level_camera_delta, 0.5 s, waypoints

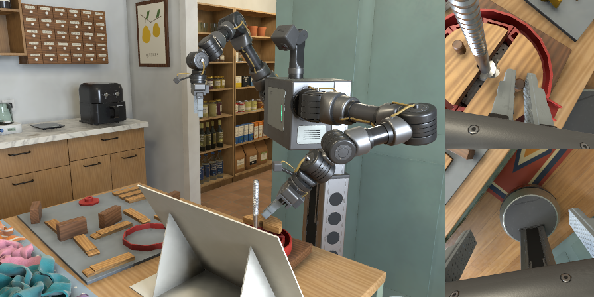R -102 208 1565, 0 100 0, -19 0 98, 110. L 131 443 1068, -64 74 20, 30 -1 95, 12. Base. Camera 563, 0 22 97, 100 0 0

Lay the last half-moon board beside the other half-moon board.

R500500500500500500500 L487514493500500500488 B500500500
